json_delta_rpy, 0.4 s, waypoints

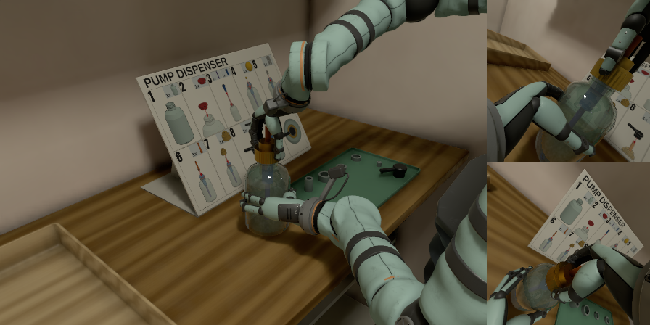R 486 47 171, -1 1 -100, 96 -30 -1, 42, tips 12 9 104, 20 64 105, 4 63 105. L 479 60 79, 79 -56 -24, -58 -81 0, 81, tips 13 14 101, 18 -81 106, 4 -81 106. Base. Camera 44 629 513, 58 -68 -45, -76 -64 -2

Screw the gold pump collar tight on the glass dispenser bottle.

{"right": {"position": {"x": -1.5, "y": 0.4, "z": 0.3}, "rotation": {"roll": -0.9, "pitch": -0.4, "yaw": -30.2}, "grip": 0.34, "thumb": {"thumb_x": 2.4, "thumb_y": 26.0, "thumb_z": -5.0}, "index": {"index_x": -1.4, "index_y": -13.5, "index_z": -2.8}, "middle": {"middle_x": 0.0, "middle_y": -13.4, "middle_z": -4.0}}, "left": {"position": {"x": 0.1, "y": 0.3, "z": -0.2}, "rotation": {"roll": -0.1, "pitch": 0.3, "yaw": 0.0}, "grip": 0.85, "thumb": {"thumb_x": -0.6, "thumb_y": -12.7, "thumb_z": 2.2}, "index": {"index_x": -0.9, "index_y": 20.2, "index_z": 1.6}, "middle": {"middle_x": -0.1, "middle_y": 11.3, "middle_z": -0.6}}, "base": {"forward": 0.2, "left": 0.1, "turn_left": 0.0}}
